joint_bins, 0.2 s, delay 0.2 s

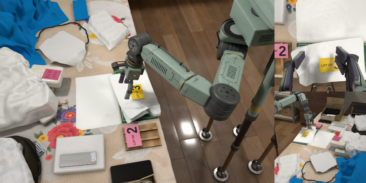R joints -66 100 79 123 -91 -87 122, 682 32 104, 26 3 -97, 2 -100 -3, 82. Torso joints 569. Camera 753 829 1053, -10 -63 -77, -99 15 0

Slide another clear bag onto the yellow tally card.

131 126 134 107 134 134 147 108 128
